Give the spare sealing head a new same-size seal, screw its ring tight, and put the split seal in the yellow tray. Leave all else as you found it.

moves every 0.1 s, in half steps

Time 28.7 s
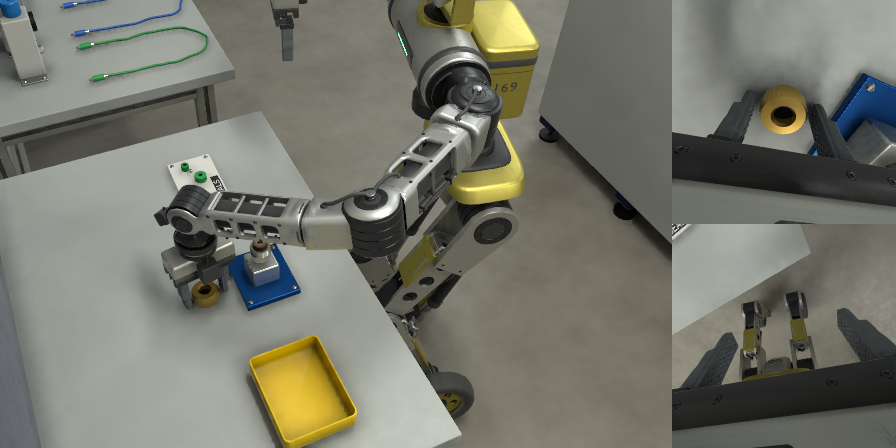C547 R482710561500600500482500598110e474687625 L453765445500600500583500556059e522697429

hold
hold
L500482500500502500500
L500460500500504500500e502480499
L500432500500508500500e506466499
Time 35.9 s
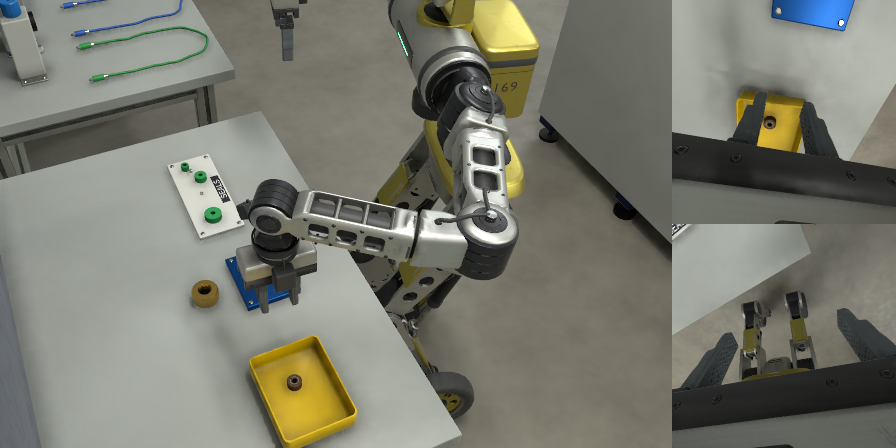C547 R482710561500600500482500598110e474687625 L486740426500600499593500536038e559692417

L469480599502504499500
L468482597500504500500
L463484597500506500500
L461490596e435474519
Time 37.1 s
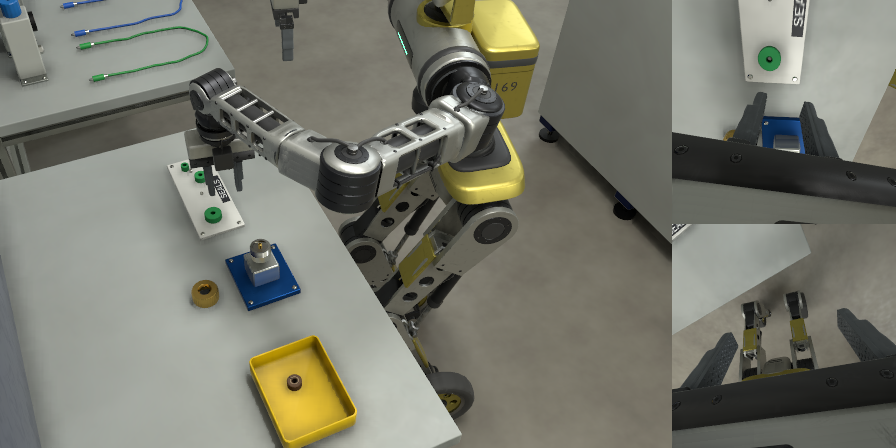C547 R482710561500600500482500598110e474687625 L457741489501600500596499527038e512685439

L447522588501504502500e436500574
L447522588500504500500
L448526585500504500500
L451536579501504502500
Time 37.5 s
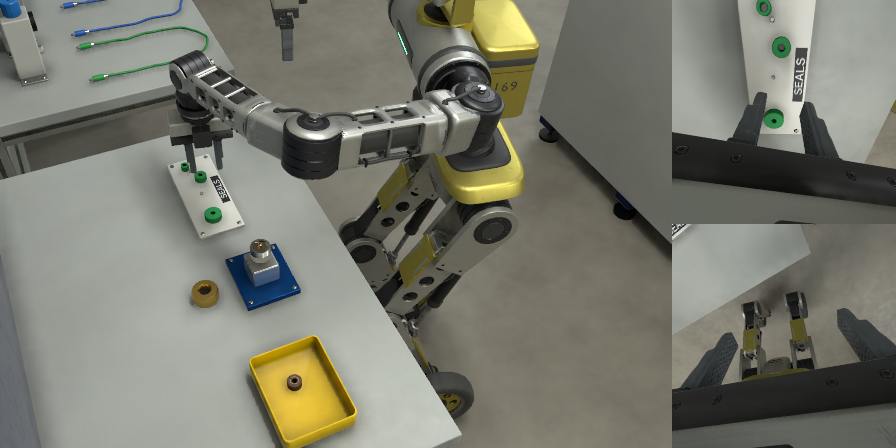C547 R482710561500600500482500598110e474687625 L446747509501600500597499524038e499686457

L458546568501504502500
L474548543499504503500
L488542519
L495524503501502502500
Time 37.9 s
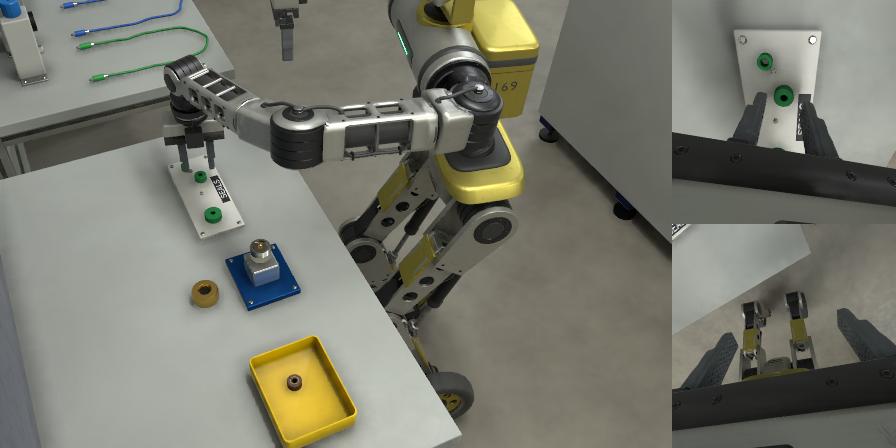C547 R482710561500600500482500598110e474687625 L441756517500600500598500521038e493692468

hold
hold
hold
L500510500
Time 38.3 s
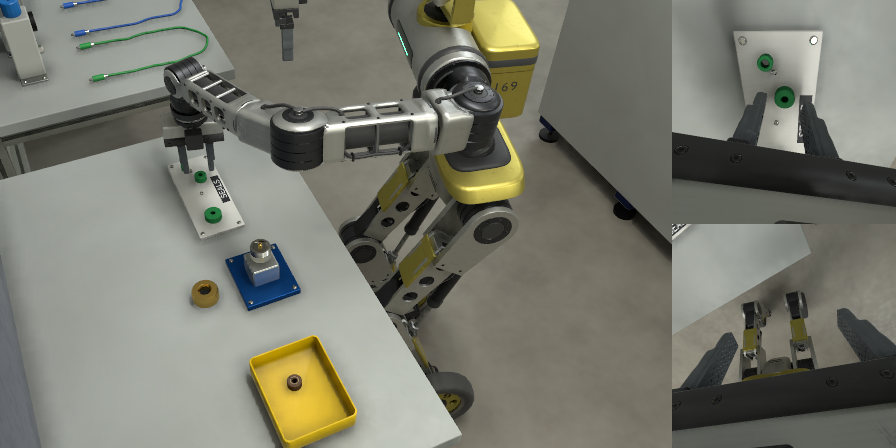C547 R482710561500600500482500598110e474687625 L441756517500600500598500521038e493692468

L502520499
L502524499
L502520499
L500512500
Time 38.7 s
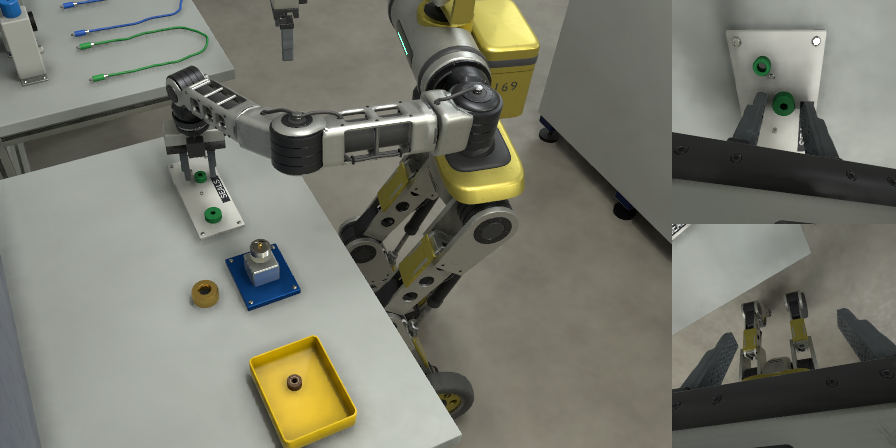C547 R482710561500600500482500598110e474687625 L441761517500600500598500521038e493695468

L500504500
hold
L500500500500500500476
hold
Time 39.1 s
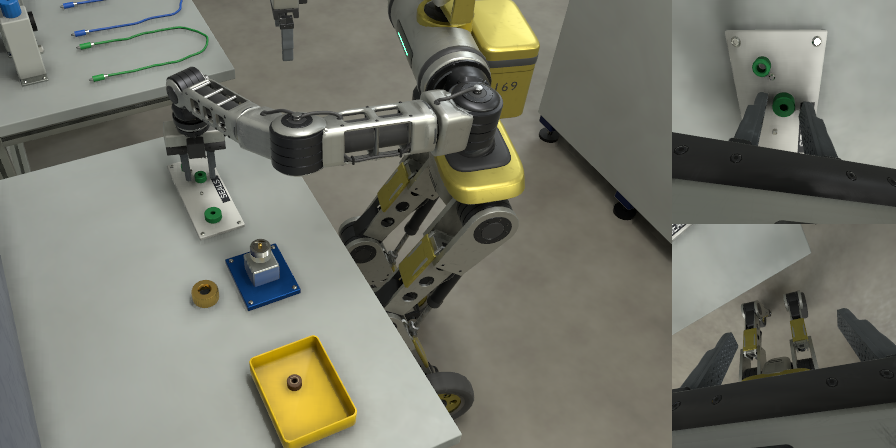C547 R482710561500600500482500598110e474687625 L441761517500600500598500521036e493695468

hold
hold
L500498500
L500482500500498500500
L502464496
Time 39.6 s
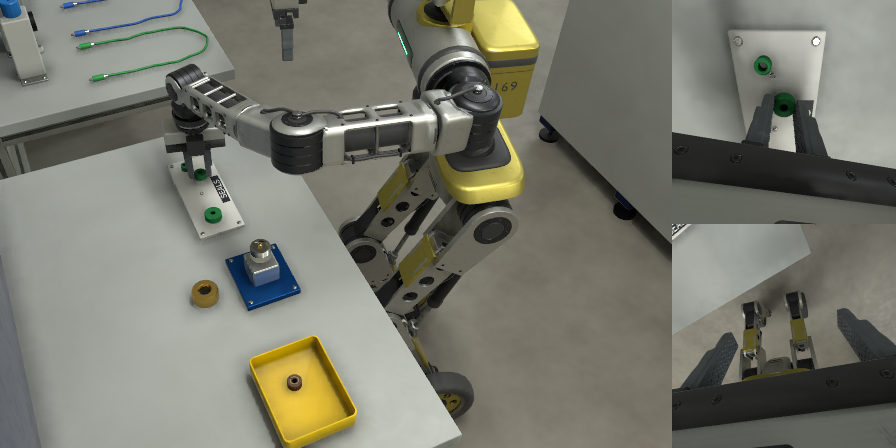C547 R482710561500600500482500598110e474687625 L441759517500600500598500522023e493694468

L511442482500496500500
L520430466500494500500
L531440445499492498500
L543460429499494498500
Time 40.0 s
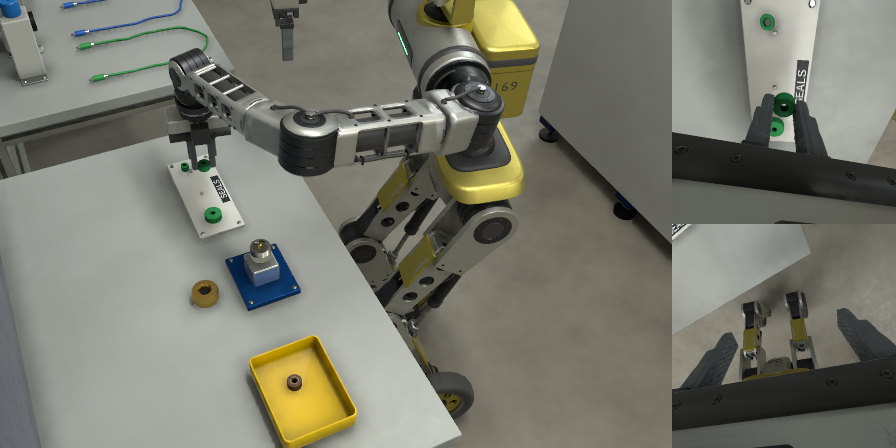C547 R482710561500600500482500598110e474687625 L447746508500600500596500526023e497687460

L548474419502494499500
L551478416502494499500
L551480416499494498500
L550480418499494498500
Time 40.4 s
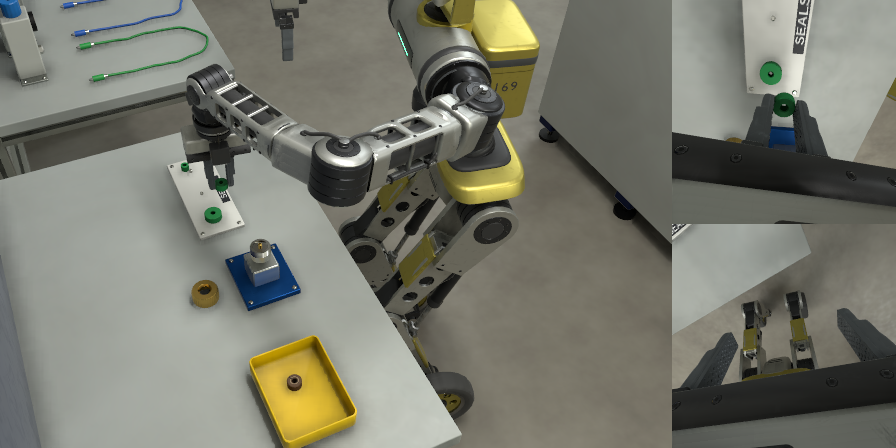C547 R482710561500600500482500598110e474687625 L458741489499600500595500531023e509685442

L549480417499492498500
L549480417499492498500
L549480417499494498500
L549480417500494500500
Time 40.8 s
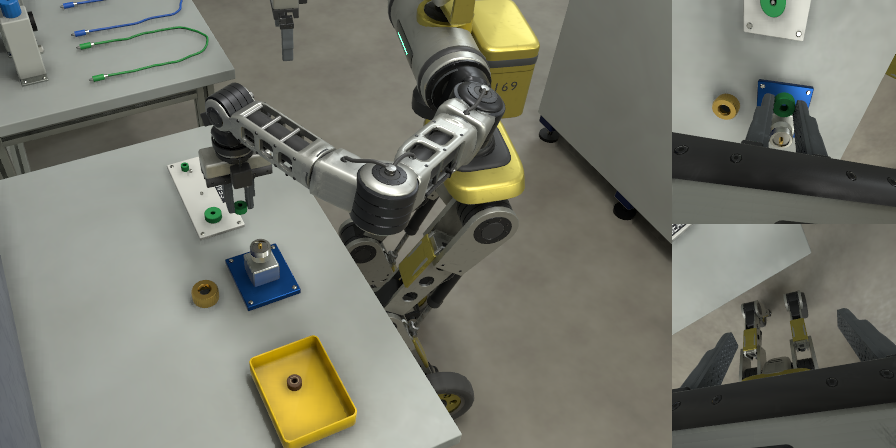C547 R482710561500600500482500598110e474687625 L469736470500600500593500536023e525684429

L548488419500494500500e576504459
L545498426499494498500e567506468
L529514451499496498500e546508480
L514526476499496498500e520512491
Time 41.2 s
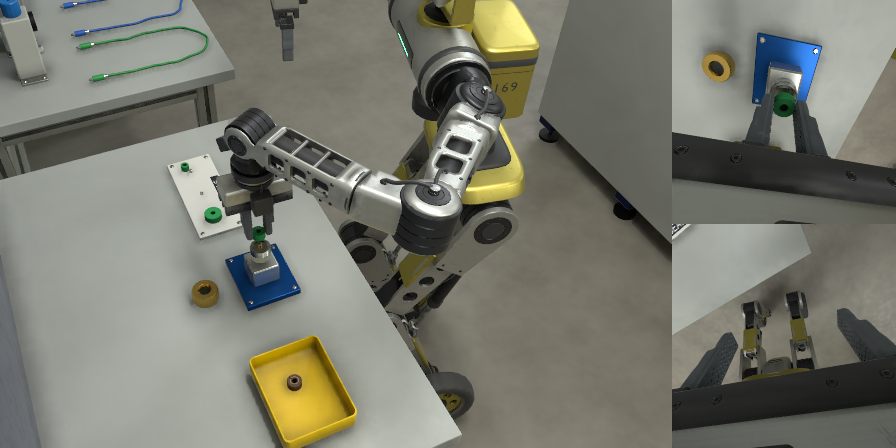C547 R482710561500600500482500598110e474687625 L477737457500600500592500539023e539686422

L505518493e507508496
hold
L500500500
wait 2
L498504501
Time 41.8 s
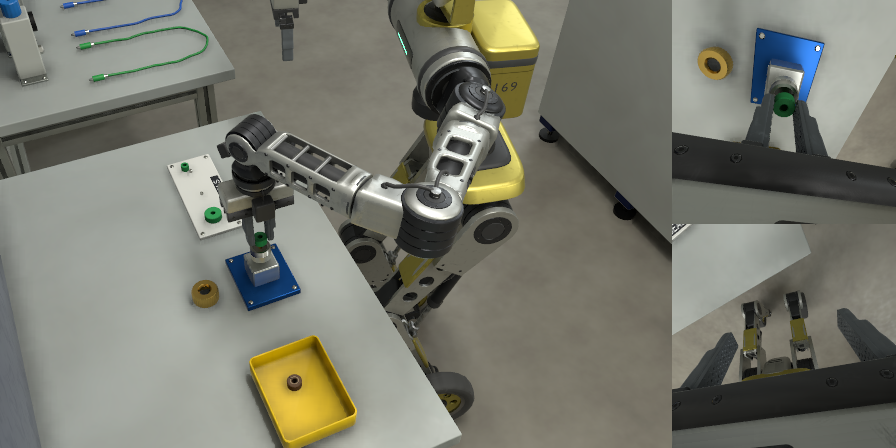C547 R482710561500600500482500598110e474687625 L477739456500600500592500540023e540687421

L498508501
L498510501
L500510500
L500510500
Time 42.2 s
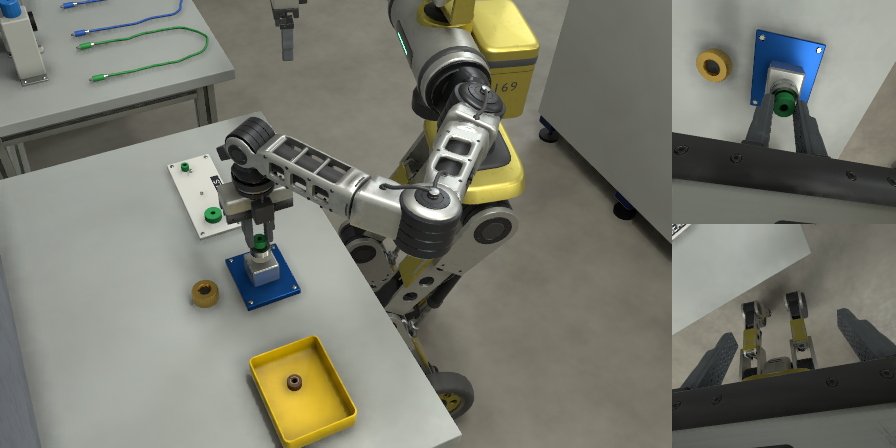C547 R482710561500600500482500598110e474687625 L477740457500600500592500540023e539688421

L500514500
L500518500
L500500500
hold
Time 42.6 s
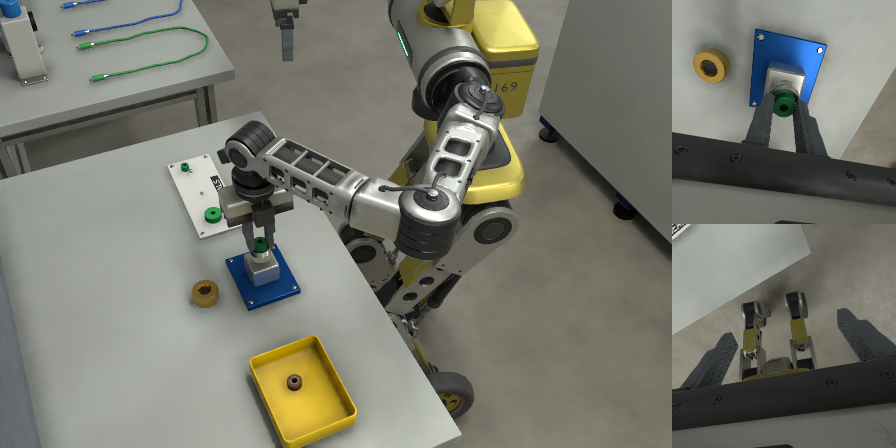C547 R482710561500600500482500598110e474687625 L477742457501600500592499540023e539688421

L500492500
hold
hold
hold
L502502499
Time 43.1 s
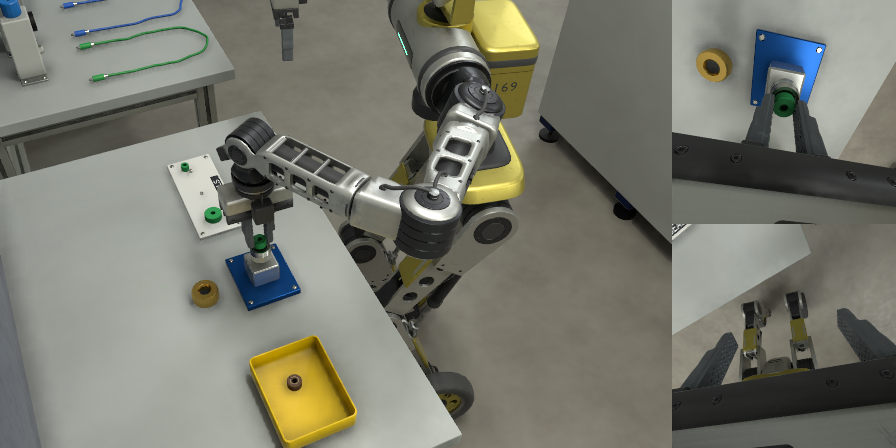C547 R482710561500600500482500598110e474687625 L477740457500600500592500540023e539688421

L503504498
hold
L504502502
L500500504500500500500
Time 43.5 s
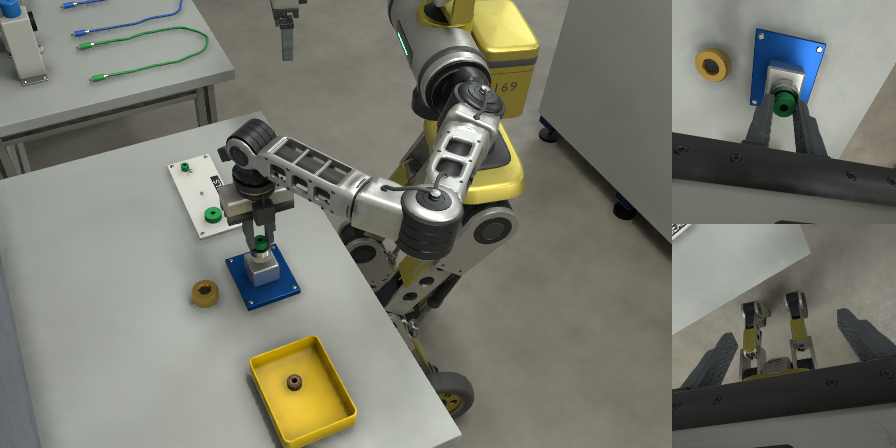C547 R482710561500600500482500598110e474687625 L477741456500600500592500540023e540688421

L500500504
L499500503
L498500501
L500500500
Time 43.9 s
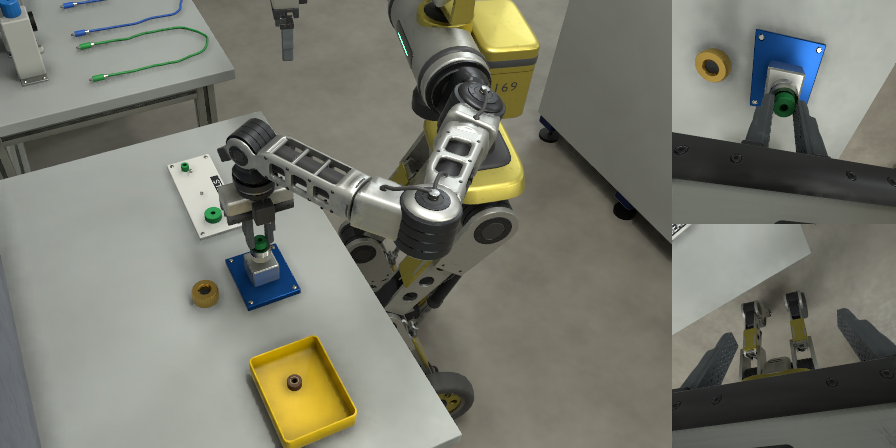C547 R482710561500600500482500598110e474687625 L477741457500600500592500540023e539688421

hold
L500500500
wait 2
L500504500
L500508500
L500510500
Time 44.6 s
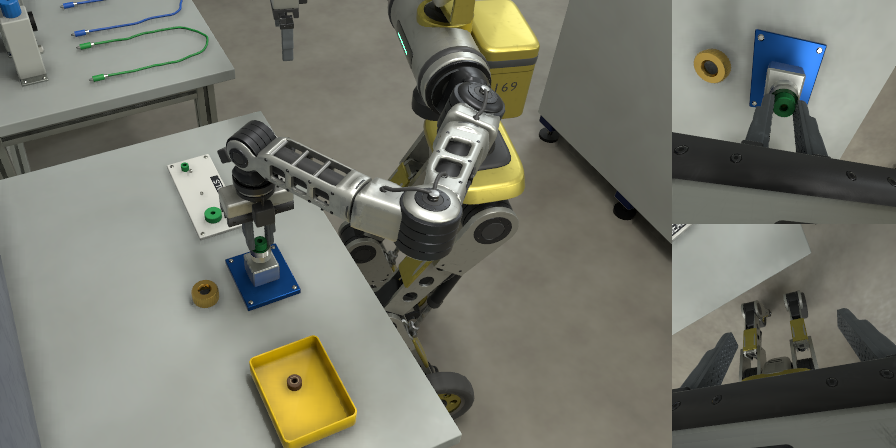C547 R482710561500600500482500598110e474687625 L477742457500600500592500540023e539688421

L500508500
L500506500
L500504500
hold
hold
L500500500
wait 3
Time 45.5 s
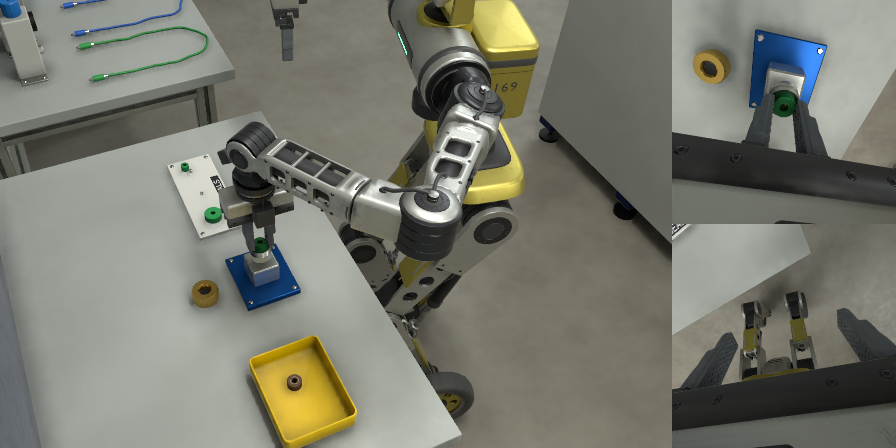C547 R482710561500600500482500598110e474687625 L477742457500600500592500540023e539688421

L500500500500500500513
hold
hold
hold
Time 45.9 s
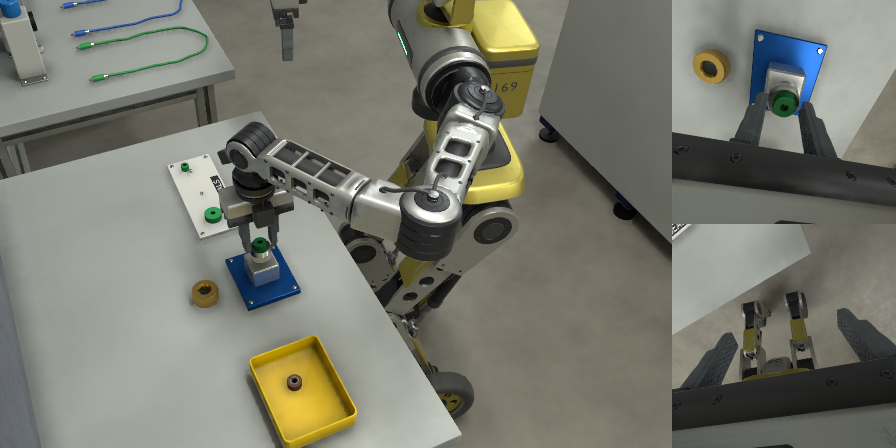C547 R482710561500600500482500598110e474687625 L477742457500600500592500540036e539688421

L500496500500500500527
L500484500500498500500
L491474496500494500500
L471472486500492500500
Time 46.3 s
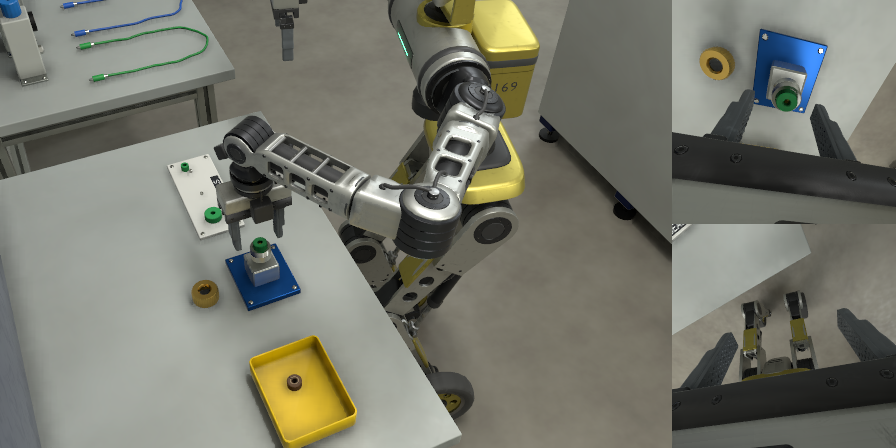C547 R482710561500600500482500598110e474687625 L476739456500600500591500542063e539688421

L451476475500494500500
L432488465500494500500
L423508461500492500500
L424530463498492501500
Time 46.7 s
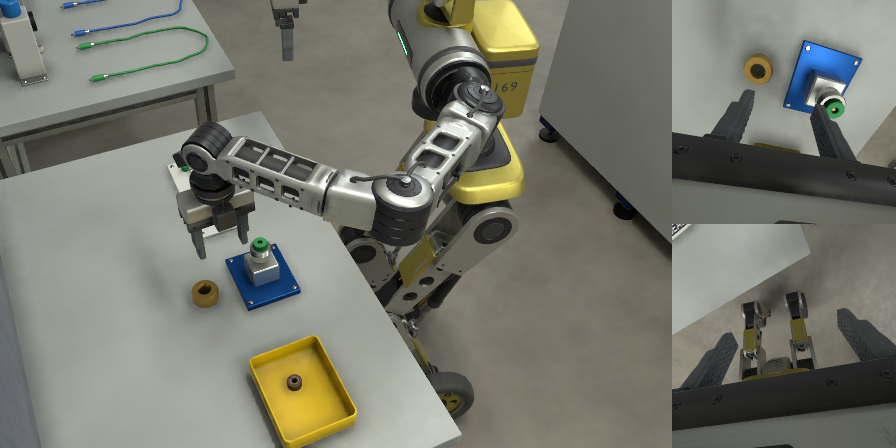C547 R482710561500600500482500598110e474687625 L460738448501600501588499548063e530686426

L439550470498492501500
L464570481498492501500
L483576491499492503500
L495560496499494503500
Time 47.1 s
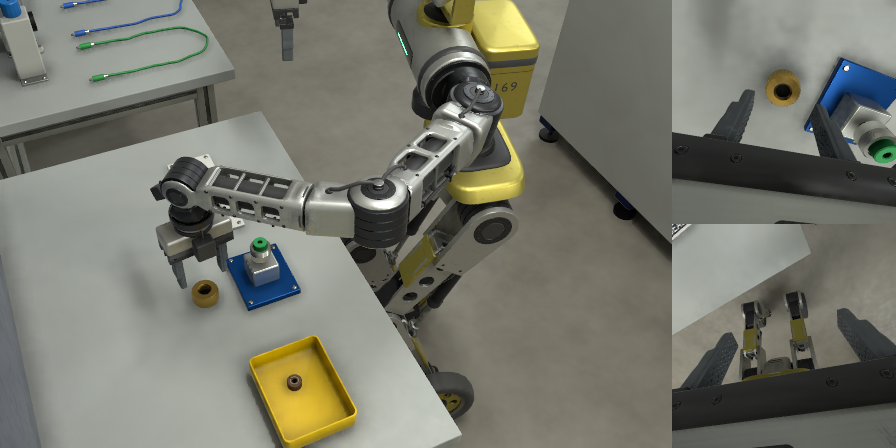C547 R482710561500600500482500598110e474687625 L453750445500600500585500552063e523692429

L500536500500496500500
L501514502500498500500
L500504500
hold
hold
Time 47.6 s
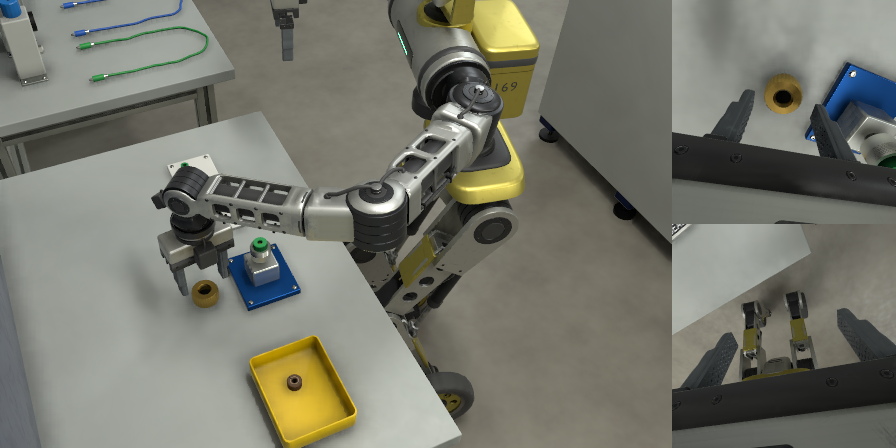C547 R482710561500600500482500598110e474687625 L453755445500600500584500554063e523693429

L500520500e498502501
L500538500e497508502
L500542500e497510502
L500536500e498512501
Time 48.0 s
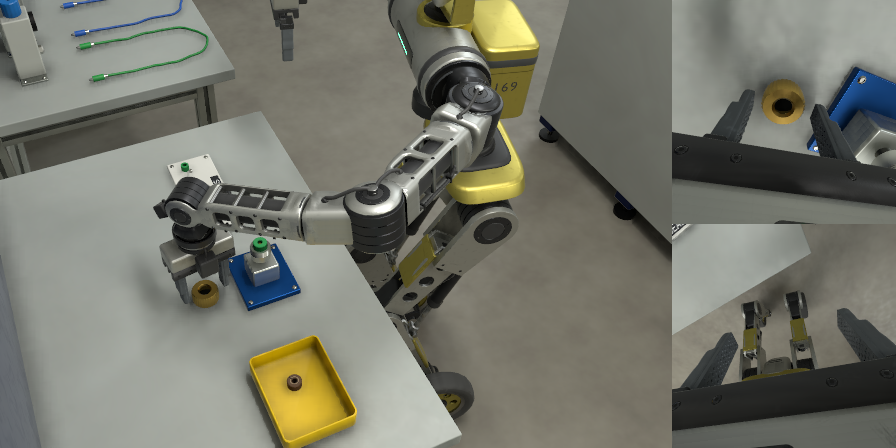C547 R482710561500600500482500598110e474687625 L453762445500600500584500554063e522695429

L500522500
L500508500
hold
L500498500500500500472
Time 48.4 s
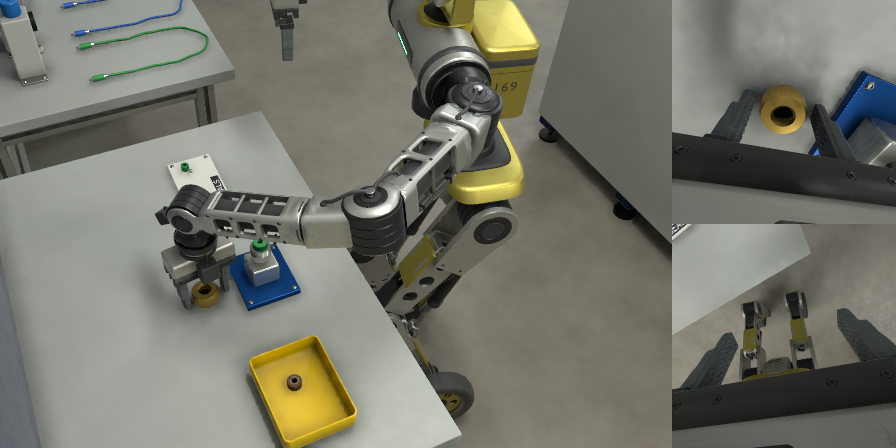C547 R482710561500600500482500598110e474687625 L453765445500600500584500554063e522696429

L500500500
hold
hold
L500498500
L500484500500498500500
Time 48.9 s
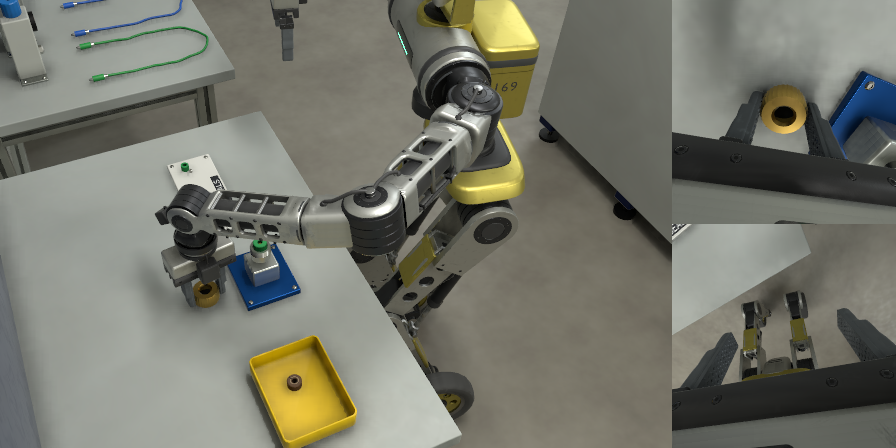C547 R482710561500600500482500598110e474687625 L453764445500600500584500554046e522696429

L500464500500496500500
L500438500500494500500
L501418502500492500500
L504408502500492500500
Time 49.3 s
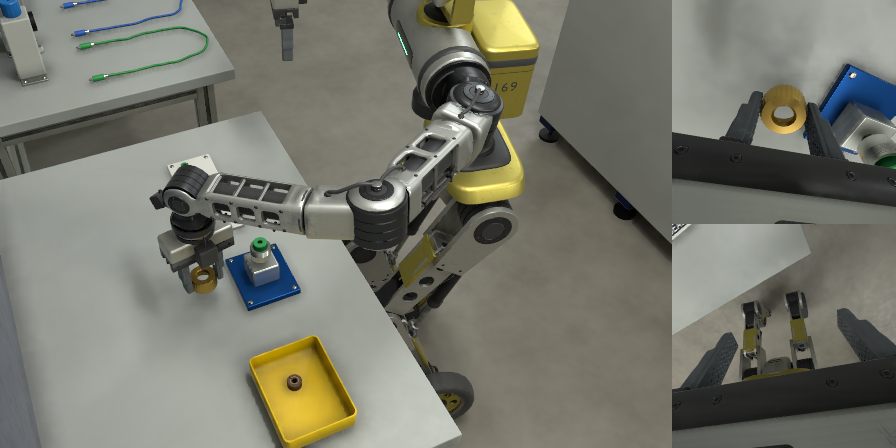C547 R482710561500600500482500598110e474687625 L453752445500600500582500558046e523691429

L510408506500492500500
L532422516500492500500
L558444529500492500500
L575470535500492500500
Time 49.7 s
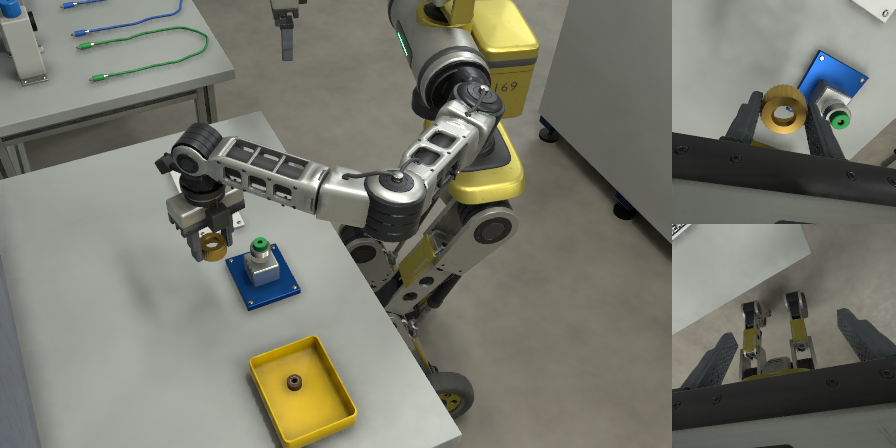C547 R482710561500600500482500598110e474687625 L458736448500600500578501562046e529686426

L580492539502492499500
L571512535502492499500
L555524528501492497500
L532532516501492497500e517508493
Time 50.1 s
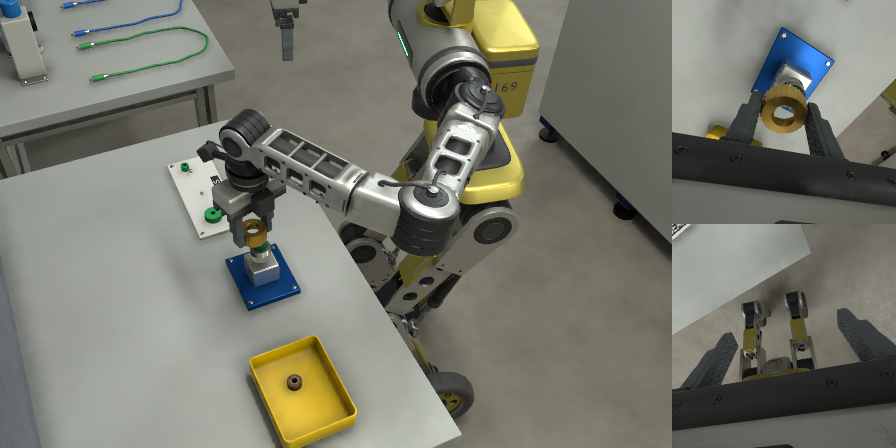C547 R482710561500600500482500598110e474687625 L476736456500600500574501567046e539687421

L510534506e505506497
L500522500500498500500e502502499
hold
hold
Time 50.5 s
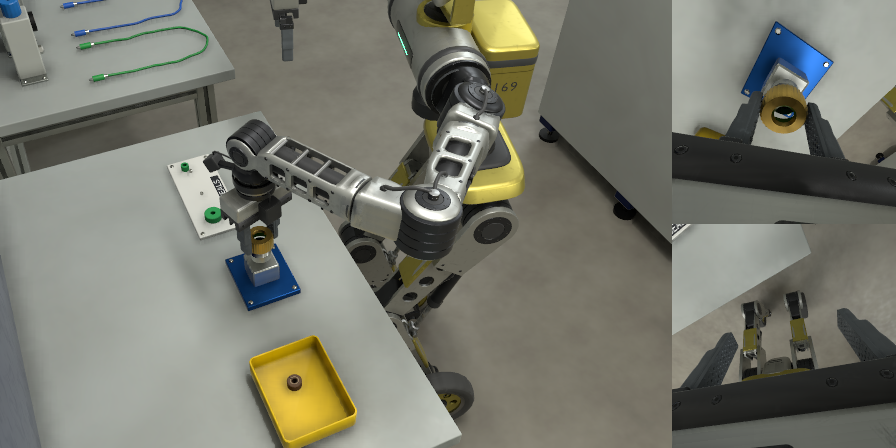C547 R482710561500600500482500598110e474687625 L477741456500600500572500569046e540688421

hold
L500500500
L500504500
L501508502
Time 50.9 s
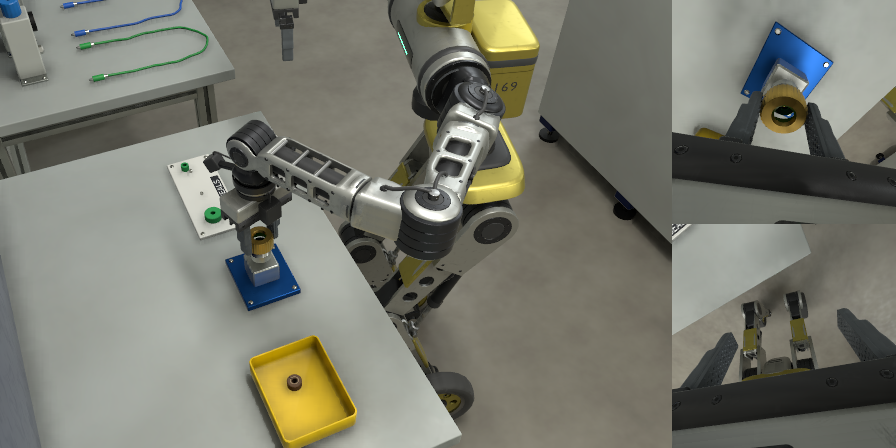C547 R482710561500600500482500598110e474687625 L477742456500600500572500569046e540688421

L501508502
L500508500
L500508500
L500508500
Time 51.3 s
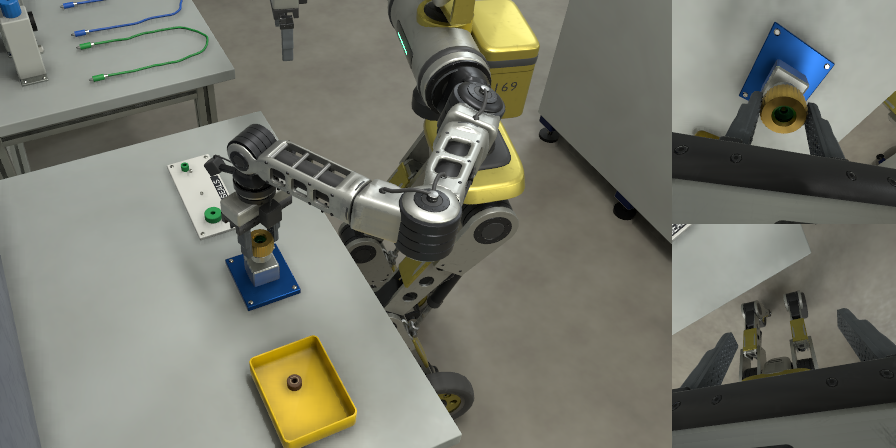C547 R482710561500600500482500598110e474687625 L477744457500600500572500569046e540689421

hold
hold
hold
L500502500500524500500
L500504500500552500500
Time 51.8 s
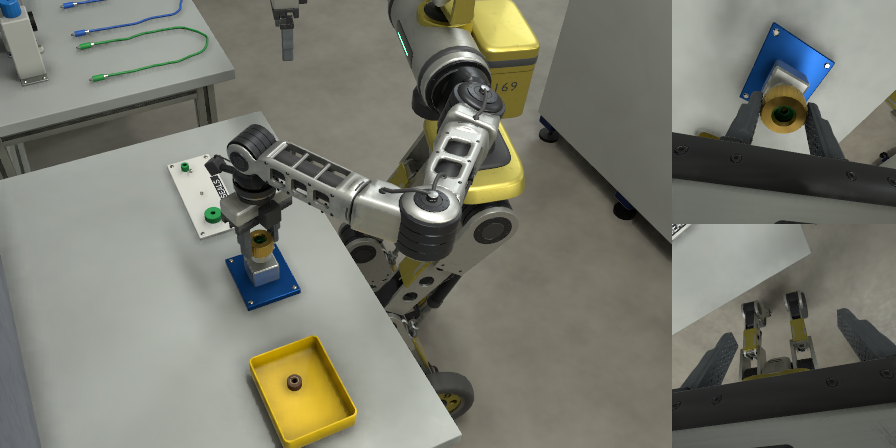C547 R482710561500600500482500598110e474687625 L477744457500600500577500564046e539689421

L500504500500580500500
L500504500500600500500
L500504500500606500500
L500504500500608500500e498500501
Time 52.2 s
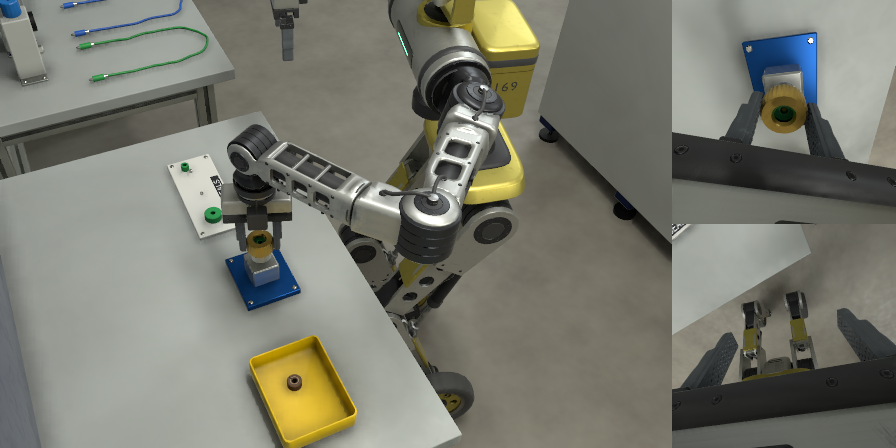C547 R482710561500600500482500598110e474687625 L477744457500600500600500500046e539690421

L500504500500610500500
L500504500500610500500
L500504500500608500500
L500504500500608500500e497500502
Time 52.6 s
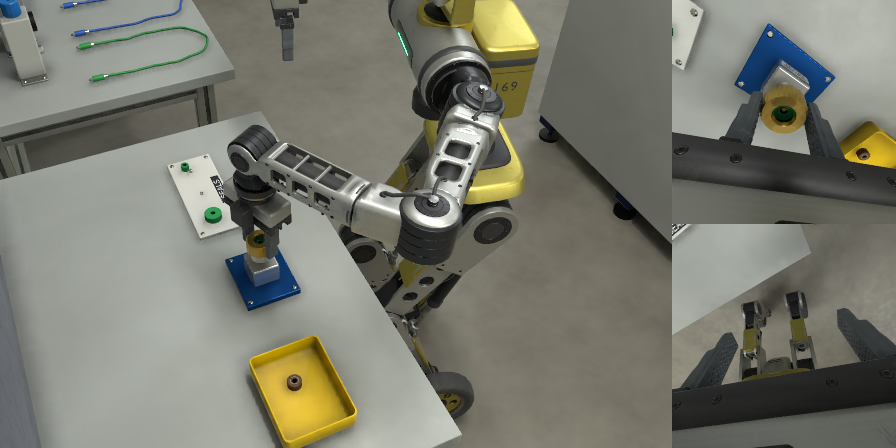C547 R482710561500600500482500598110e474687625 L477744457500600500574500433046e540690421

L500504500500610500500
L498504501500610500500
L498504501500608500500
L498504501500608500500e498498501
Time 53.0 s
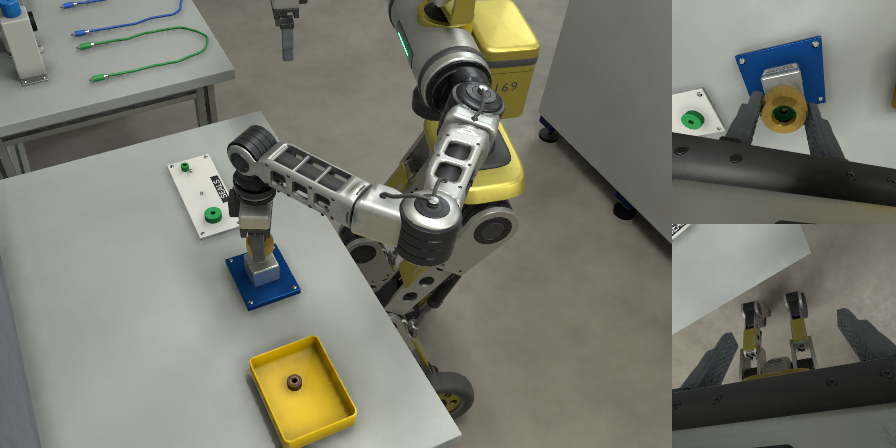C547 R482710561500600500482500598110e474687625 L477744456500600500501500400046e540691421

L498504501500610500500
L498504501500610500500
L498504501500610500500
L498504501500610500500
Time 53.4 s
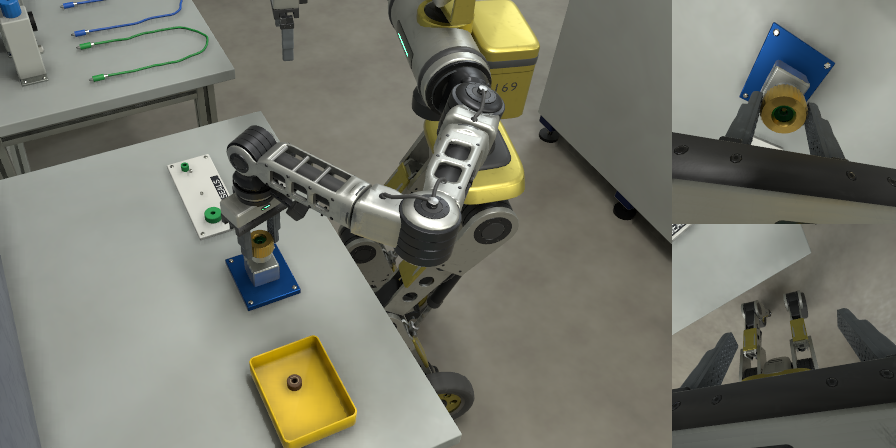C547 R482710561500600500482500598110e474687625 L477744456500600500420500440046e539691421

L498504501500608500500e500498500
L499504503500608500500
L499504503500610500500
L499504503500610500500
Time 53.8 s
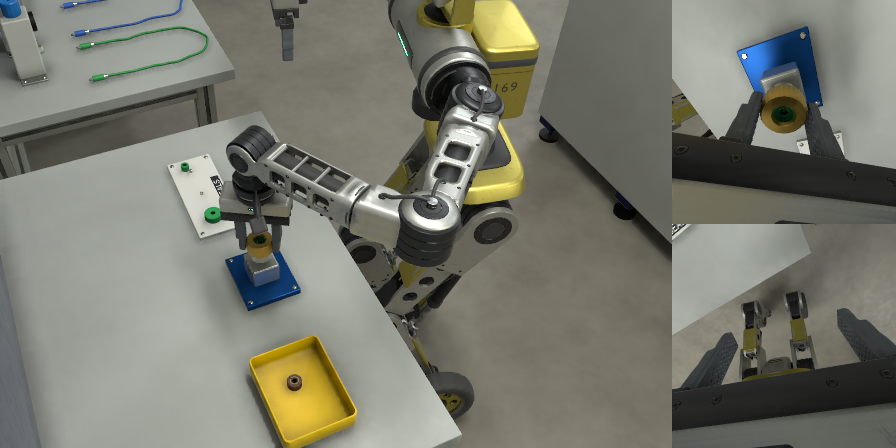C547 R482710561500600500482500598110e474687625 L477744456500600500402500519046e539691421

L499504503500610500500e502498499
L501504502500610500500
L501504502500608500500
L501504502500608500500
